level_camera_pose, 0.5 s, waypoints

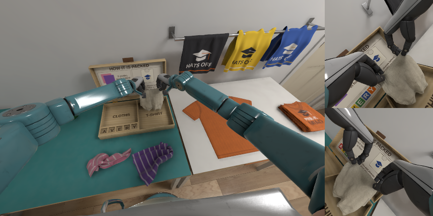R -14 480 556, -25 94 24, -46 -33 83, 1, tips 16 40 123, 21 57 125, 4 55 125. L -115 481 538, 13 94 31, -12 32 -94, 0, tips 15 -41 123, 20 -56 126, 4 -52 124. Base. Head -7 50. Camera 1431, 0 77 64, 100 0 0
R497620389475594524454467583001t500500500i500500500m500500500 L471620384513594531488532406000t500500500i500500500m500500500 B500500500 E500500

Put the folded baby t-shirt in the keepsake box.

R501634363482597514452479585000t500505499i500496499m500499498 L476634359512597519485521403000t502483493i500514495m501504498
